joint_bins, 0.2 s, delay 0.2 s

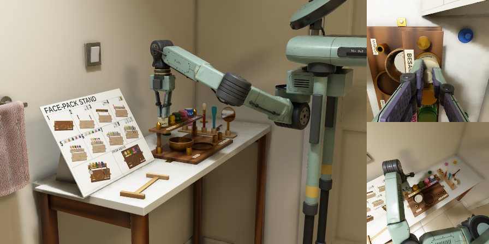R joints -75 110 72 91 69 107 68, 671 215 965, 0 0 -100, 100 -2 0, 13. Torso joints 544. Base. Camera -208 1742 1324, 45 -87 -22, -89 -46 0

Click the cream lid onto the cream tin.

128 130 126 126 127 130 129 17 128 128 128 128
